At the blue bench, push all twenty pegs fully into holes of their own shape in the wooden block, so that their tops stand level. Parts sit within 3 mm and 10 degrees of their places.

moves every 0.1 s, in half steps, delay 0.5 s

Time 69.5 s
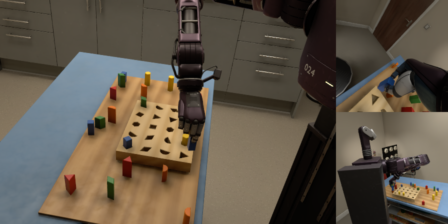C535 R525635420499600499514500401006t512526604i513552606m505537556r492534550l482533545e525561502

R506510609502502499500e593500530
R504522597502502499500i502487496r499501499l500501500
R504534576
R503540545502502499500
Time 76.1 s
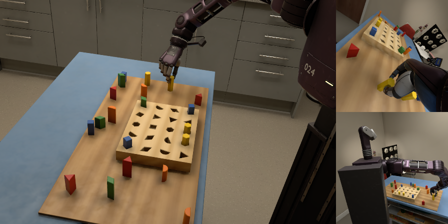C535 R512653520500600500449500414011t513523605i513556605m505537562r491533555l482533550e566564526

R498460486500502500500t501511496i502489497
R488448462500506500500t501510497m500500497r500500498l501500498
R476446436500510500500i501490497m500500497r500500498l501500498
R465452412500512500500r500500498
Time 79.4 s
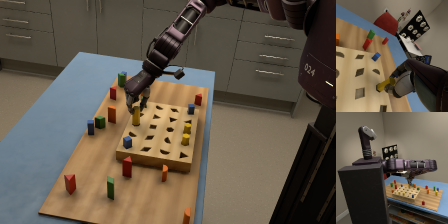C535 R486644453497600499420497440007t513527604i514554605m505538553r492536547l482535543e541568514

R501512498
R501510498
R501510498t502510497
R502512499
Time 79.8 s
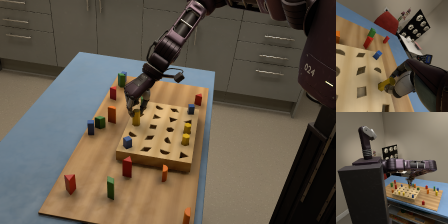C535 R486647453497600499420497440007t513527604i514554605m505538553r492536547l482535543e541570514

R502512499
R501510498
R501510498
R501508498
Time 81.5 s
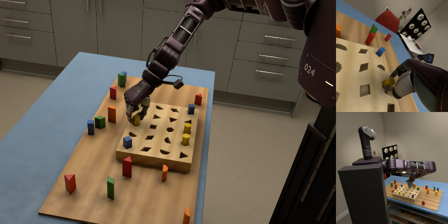C535 R486652453497600499420497440013t513523604i514557605m505538553r492536547l482535543e540572513

R456462492502524499500r500500502l500500501e479490487
R434476489501532498500m500500501r500500502l500500501e465502473
R421492486501536498500t499500500l500500501
R416504486501536498500r500500502l500500501
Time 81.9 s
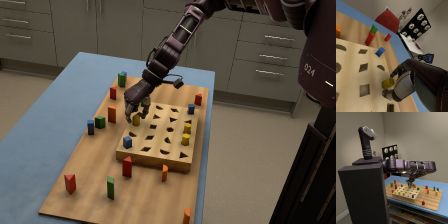C535 R486651453497600499420497440021t513516604i513563605m505536560r492534551l482533547e540572513

R416510486499536498500l500500502
R419516487499534498500
R428520488502530499500
R449520490502518501500
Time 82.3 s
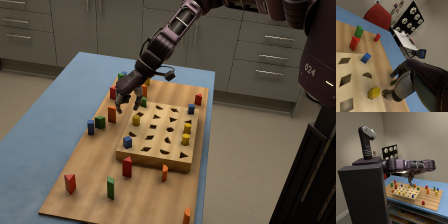C535 R477643452498600500411498454022t513515604i512563605m505536562r492534554l482533548e536570511

R471518494501508502500
R491512498
R500504500
hold
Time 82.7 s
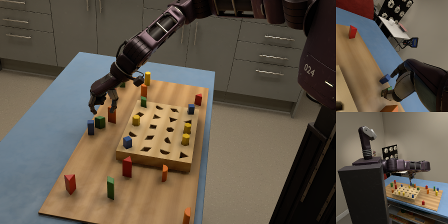C535 R460645450501600500403500478022t512515604i512563605m505536562r492534556l482533550e526576500

hold
R502522499t500505500i500496500
R502542499500502500500
R502538499i500496500
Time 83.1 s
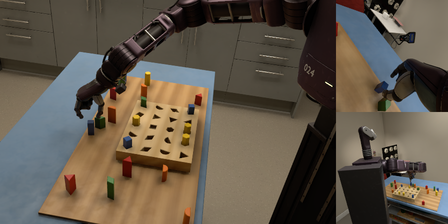C535 R452649449501600500401501486022t512515604i512563605m505536562r492534556l482533550e523579493

R502520499t500503500i500496500
Rt500503500
Rt500503500i500496500
Rt500503500i500496500
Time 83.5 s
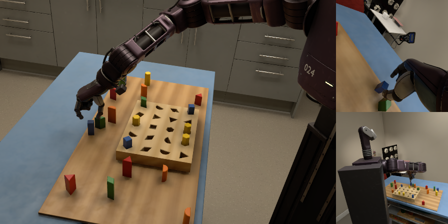C535 R452651449500600500401500486020t512516604i512562605m505536562r492534556l482533550e522580492

Rt500504500i500496500
Ri500496500
R502494499t500503500i500496500
R502478499500496500500t500501500i500499500
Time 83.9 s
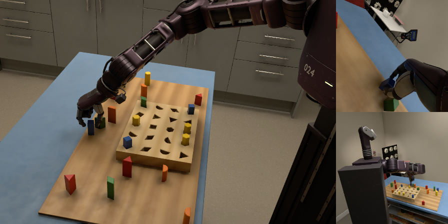C535 R452656449500600500401500487013t512521604i513558605m505536562r492534556l482533550e522583491

R502458499500492500500t501506498i501495498m500500499r500500499l500500499
R506440500500480500500t501510497i502491497m500500497r500500497l501500498
R514434504500468500500t501511497i502490497e508456533
R531440512500462500500t501511497i502489497m500500497r500500497l501500498e520452544
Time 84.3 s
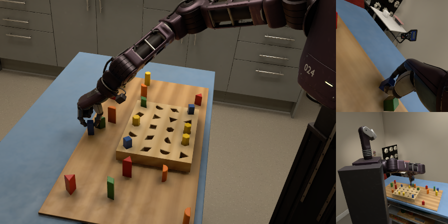C535 R452656449500600500401500487008t513525604i513554605m505536562r492534556l482533550e522583491

R546454520500460500500i501489497m500500497l500500498
R558472526500460500500r500500498l500500498
R565486528500460500500m500500497r500500498l500500498
R567498530500460500500
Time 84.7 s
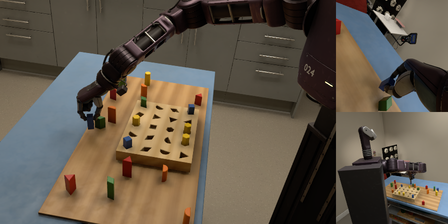C535 R452649449500600500402500480006t513526604i513552605m505536561r492534554l482533549e523579494

R567506528499460498500m500500497r500500498l500501498
R567510528499458498500
R567514530499458498500
R567516530499462498500m500501499r499501498l500501499
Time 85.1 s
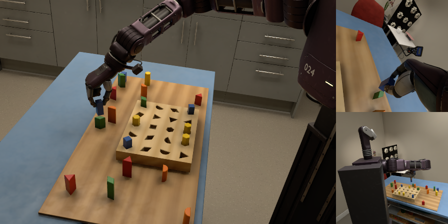C535 R460639453500600500411500454006t513526604i513552605m506537557r492534552l482533547e529571504

R564520526500466500500
R548524519500478500500
R531524512
R514516504
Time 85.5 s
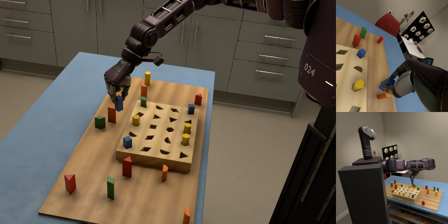C535 R474640459499600500429500430006t513526604i513552605m506537554r492534549l482534544e537567512

R506506500501498498500
hold
hold
hold
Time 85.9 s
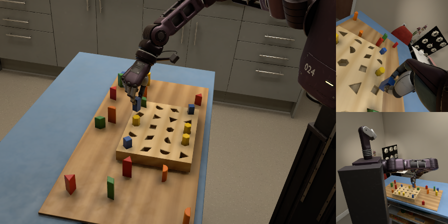C535 R486644465499600500446499416006t513526604i513552605m506538553r491535548l482535543e544565517

hold
R501500498499500502500
R504504499495502504500
R504508499495502504500
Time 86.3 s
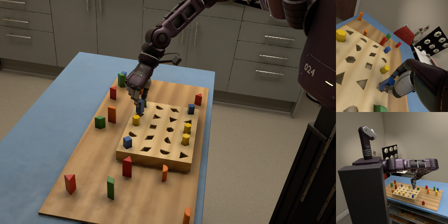C535 R487646466500600500448500415006t513526604i513552605m506538553r491535548l482535543e544566517

R502510499
R501510498
R501510498
R501512498
R501512498
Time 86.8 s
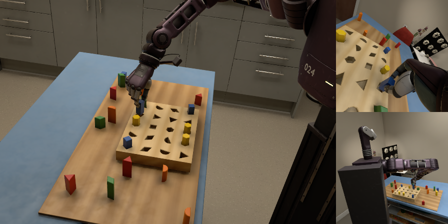C535 R488646466498600498447498415006t513526604i513552605m506538553r491535548l482535543e544566517

R501510498
R501510498
R501510498
R501510498
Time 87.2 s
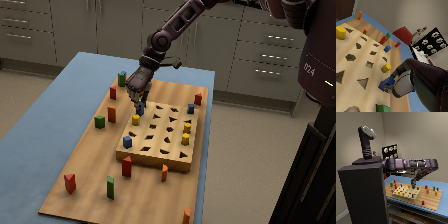C535 R488649466498600498447497415006t513526604i513552605m506538553r491535548l482535543e544567517

R501506498
hold
hold
R501502498t501506498i501494498r500501500
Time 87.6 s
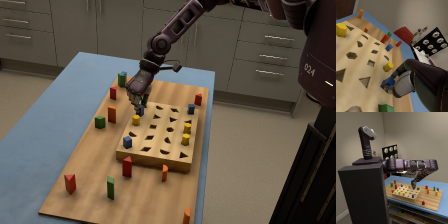C535 R488651466498600498447497415006t513526604i513552605m506538553r491535548l482535543e543568516

R501500498t500501500i500499500r500500499
R501496498t500498500i500502500r500499500
Rt500496500i500504500r500499500
Rt500493500i500508500m500500502r500500501l500500501
R501500498r500501504
Rm500499506r500500504l500498504
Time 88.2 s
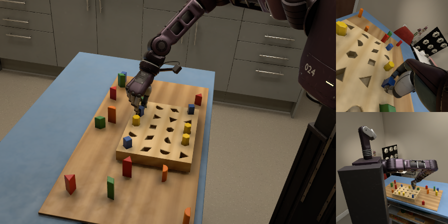C535 R488652466498600497447497415007t513526604i513552605m506538553r491535548l482535543e543568516

R501494498i500501500m500499506l500499503
R501478498m500499506r500500502
R501462504500502500500r500500502l500500501
R501456523500506500500l500500501
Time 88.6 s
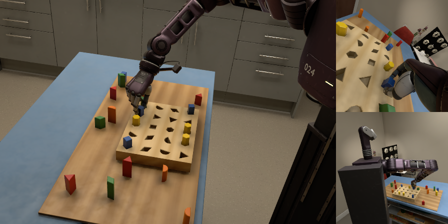C535 R488652466498600498447497415015t513520604i513559605m506538554r492534548l482535544e543568516

R501458544502512499500r500500502l500500501
R501472571502516499500l501500501
R502488589501520498500r500500502l501500501
R501502600501522498500l500500501
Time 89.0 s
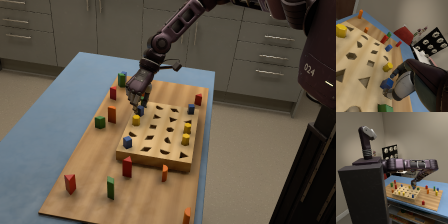C535 R487649466498600498447497415018t513518604i513561605m506536561r492534552l482534547e544568516

R500510598501520498500l500500501
R500514590502518499500
R500516575502514499500
R501518552502508499500
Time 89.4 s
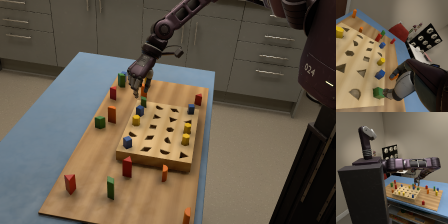C535 R488642478498600499439498420018t513518604i513561605m506536562r492534554l482533548e549562520

R500518529502504499500
R499512511
hold
hold
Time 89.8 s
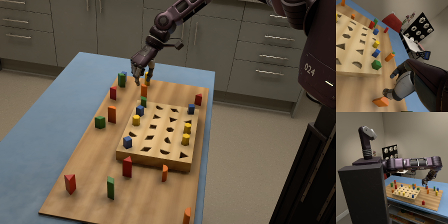C535 R487644498499600499429499430018t513518604i513561605m506536562r492534556l482533549e554559522

hold
hold
hold
hold
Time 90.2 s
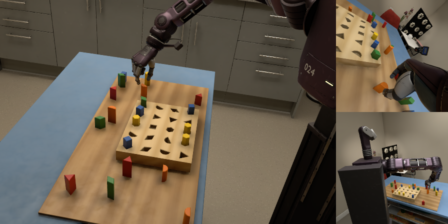C535 R487648504500600500427500432018t513518604i513561605m506536562r492534556l482533549e553560522

R501498496
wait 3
R501522498500498500500t500505500i500495500
R499542498500496500500
R499538498500496500500i500494500
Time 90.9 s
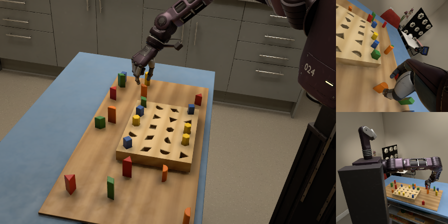C535 R487648504500600500427500432018t513518604i513561605m506536562r492534556l482533549e553561522

R501518498t500504500i500494500
R501506498i500494500
Rt500503500i501494500
Rt500504500i501494500
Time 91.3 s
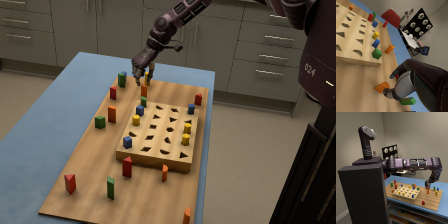C535 R488651504500600500428500431015t513520604i513558606m506536562r492534556l482533549e552561521

Rt500504500i501494500
Rt500502500i500497499
R501496498t500506498i501492497m500500499r500500499
R503478495t501511496i502489495m500500497r500500497l500500498
